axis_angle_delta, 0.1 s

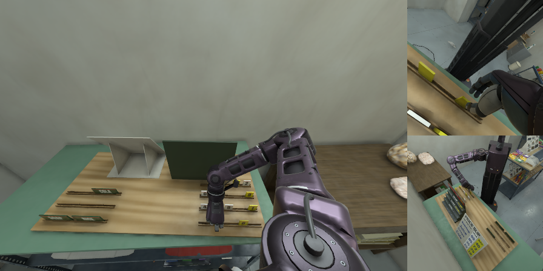R 258 -225 80, 8 -6 -99, -78 61 -10, 18, tips 13 24 104, 20 55 106, 5 55 105, -8 34 55, -18 33 50. Base. Camera 119 -54 682, 63 -46 -63, -59 -81 0

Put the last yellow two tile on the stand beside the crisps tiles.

position: 0.2 -0.1 -1.9; gripper: 1.8; thumb: 0.0 0.0 0.0; index: 0.0 0.0 0.0; middle: 0.0 0.0 0.0; ring: 0.0 0.0 0.1; little: 0.0 0.0 0.0
